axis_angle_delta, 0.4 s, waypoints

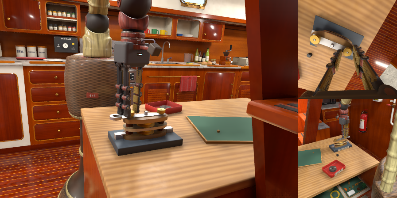R 689 195 114, 0 -1 -100, 69 -73 0, 34. Base. Camera 1246 190 285, -96 10 -25, 9 99 6

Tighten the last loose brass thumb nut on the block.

position: 0.0 0.0 0.1; rotation: 0.00 0.00 1.00 56.0
base: 0.0 0.0 0.0
